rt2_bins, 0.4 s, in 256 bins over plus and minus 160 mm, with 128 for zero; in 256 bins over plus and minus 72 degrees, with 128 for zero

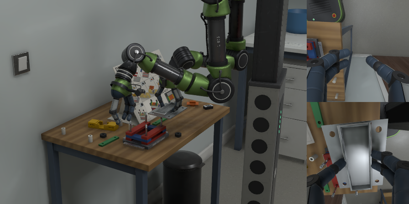R 288 41 140, 0 0 -100, -98 21 0, 46, tips 0 -31 144, 12 32 146, -12 32 146. L 344 402 211, 0 -1 -100, 25 97 0, 30, tips 0 24 145, 12 -23 146, -12 -23 146. Base. Camera -327 1868 848, 33 -88 -34, -94 -35 0

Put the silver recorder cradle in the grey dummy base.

0 130 135 126 128 128 128 193 128 128 128 128 128 128 128 128 128 128 128 128 128 128 128 194 128 128 128 128 128 128 128 128 128 128 128 128
